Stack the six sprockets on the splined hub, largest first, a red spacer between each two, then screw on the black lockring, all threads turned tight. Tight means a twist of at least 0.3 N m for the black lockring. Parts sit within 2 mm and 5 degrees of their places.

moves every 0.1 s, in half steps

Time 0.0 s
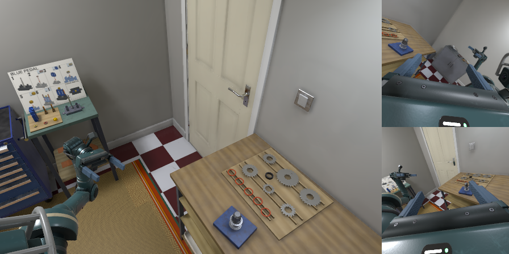C541 R478667275522508597598501478110e454727186 L427676389581507442450458424110e374746419

hold
R500494500 L500494500
R500480500e500480500 L500480500e500480500
R500464500e500466500 L500464500e501464498
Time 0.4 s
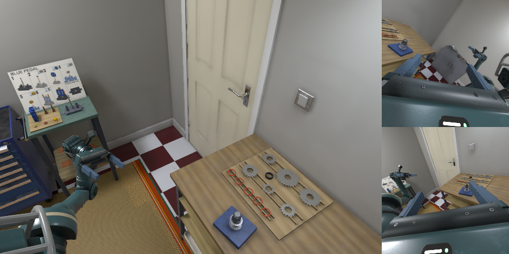C541 R478663275522507597598501478110e454725185 L427673389581507442450458424110e374744419

R500454500e500456500 L500456500e500456500
R500454500e501452498 L500454500e498454503
R500458500e498456499 L500458500e499458502
R500470500e498472503 L500470500e502470494
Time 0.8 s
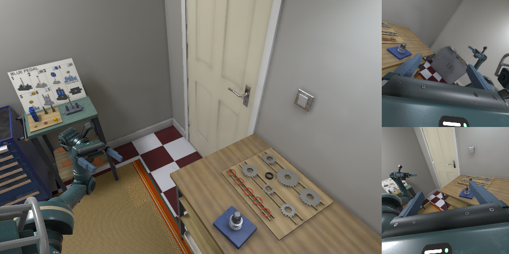C541 R478654275522508597598501478110e454715185 L427663389581507442450458424110e374734420

R500486500
L500498500
hold
hold
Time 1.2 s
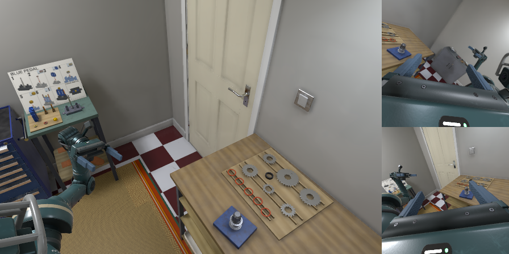C541 R478653275522508597598501478110e454714186 L427662389581507442450458424110e374733419

hold
R500500500
B500501500
B501503500
B501505500
B502507500
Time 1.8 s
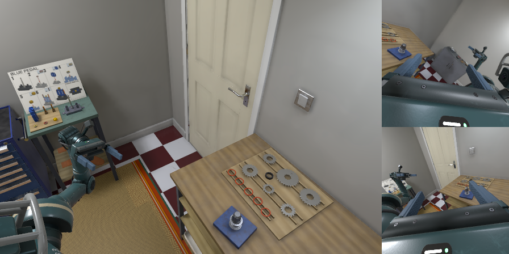C541 R478653277522508597598501478110e454714187 L427662390581507442450458424110e374733420

B502508500
B503510499
B503512499
B503514499
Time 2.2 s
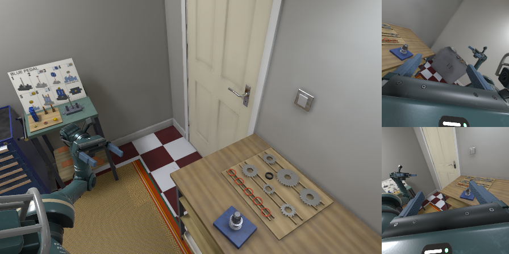C541 R477653281522508597598501478110e454714191 L426662395581507442450458424110e374733425

B504516500
B505518500
B505520499
B505521499
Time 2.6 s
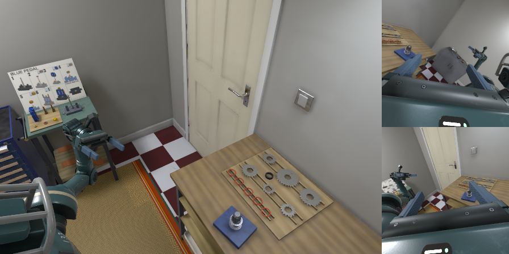C541 R477653289522508597598501478110e453714199 L426662403581507442450458424110e373732433

B505522499
B506524499
B507526499
B507528499
